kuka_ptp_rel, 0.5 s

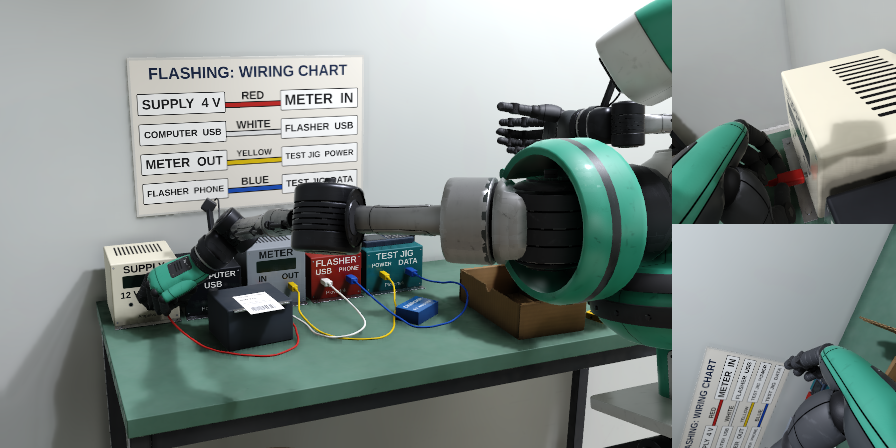R joints 116 47 -86 138 -154 74 18, 501 5 378, 61 79 11, 75 -53 -39, 96, tips 15 -12 123, 21 106 124, 4 106 125, -13 107 122, -28 104 102. L joints 97 48 -106 45 -128 57 -58, 694 586 32, 47 7 -88, 9 -100 -4, 1, tips 14 -35 106, 18 -58 109, 6 -45 62, -10 -43 56, -22 -42 51. Torso joints 177. Base. Camera -651 768 527, 90 -35 -25, -36 -93 0

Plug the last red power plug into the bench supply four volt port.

R: PTP_REL {A1 0.05, A2 0.07, A3 0.06, A4 0.16, A5 0.04, A6 0.10, A7 0.02}
L: PTP_REL {A1 -0.08, A2 -1.26, A3 0.07, A4 -1.51, A5 0.14, A6 1.04, A7 0.59}
L: GRIP(0.2)
SET_base({forward 0.2, left 0.0, turn_left -0.05})
